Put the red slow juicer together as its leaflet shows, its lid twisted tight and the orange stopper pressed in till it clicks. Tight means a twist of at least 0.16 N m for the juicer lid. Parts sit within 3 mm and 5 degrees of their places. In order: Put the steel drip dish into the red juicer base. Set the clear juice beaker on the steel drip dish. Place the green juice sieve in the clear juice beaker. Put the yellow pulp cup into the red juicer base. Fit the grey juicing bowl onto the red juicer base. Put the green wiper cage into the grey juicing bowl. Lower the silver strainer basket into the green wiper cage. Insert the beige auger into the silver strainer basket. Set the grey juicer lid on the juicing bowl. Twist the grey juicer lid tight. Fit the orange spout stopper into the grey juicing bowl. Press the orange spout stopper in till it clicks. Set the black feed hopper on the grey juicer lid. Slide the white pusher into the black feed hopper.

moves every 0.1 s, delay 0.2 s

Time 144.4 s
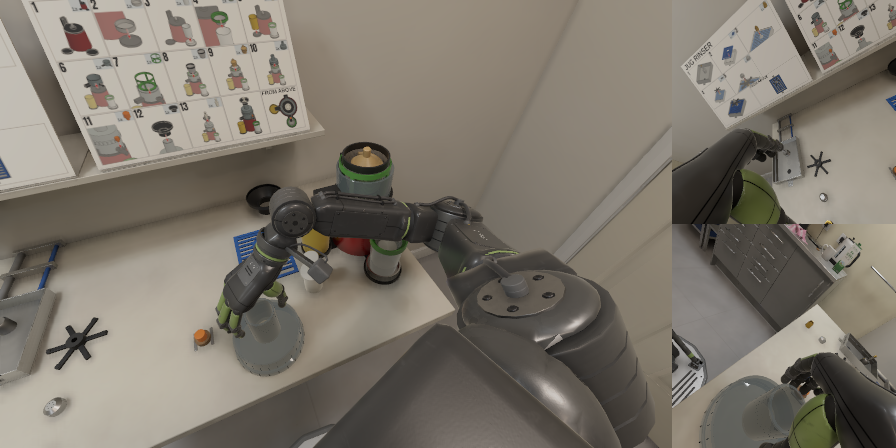C546 R467621310501600499421500438072t515503624i521591626m504591626r487591622l473593608e556590339 L402544275500600500564500424096t515512623i521394624m504394625r487393622l472396602e385522193 E460546

Rt500503500i500489500m500487500r500488500l500495500
Rt500498499i500500499m500499499r500494500l500499500
Rt500506499i500499499m500499499
Rt501516498i500498499
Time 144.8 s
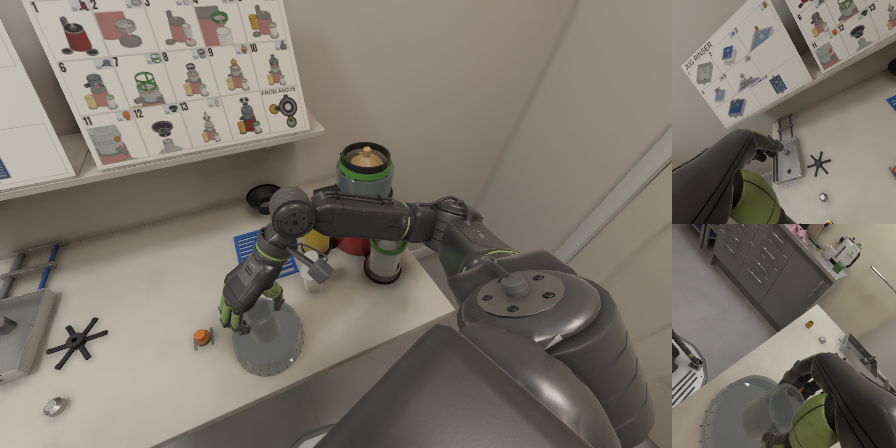C546 R467621310500600499421500438051t515513625i521579626m504579626r487578622l473577609e556590339 L402544275500600500564500424096t515512623i521394624m504394625r487393622l472396602e385522193 E460546

Rt501518498i500493499m500498499
Ri500491499m500496499
Rt500516498i499488499m500491499r500497500l500497500
R500497499
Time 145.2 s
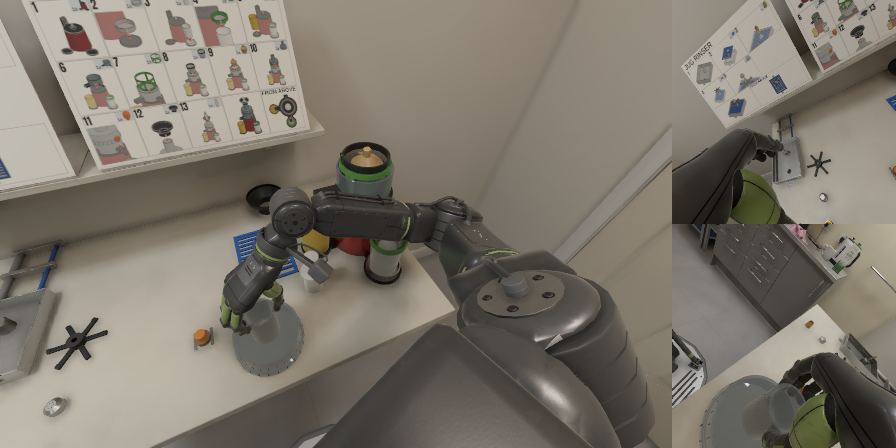C546 R467621309500600499421500438050t516515624i521579625m504580626r487574622l473577609e556590339 L402544275500600500564500424096t515512623i521394624m504394625r487393622l472396602e385522193 E460546

R500495499i499488499
R501491499t501517497
R501485499
R501482500
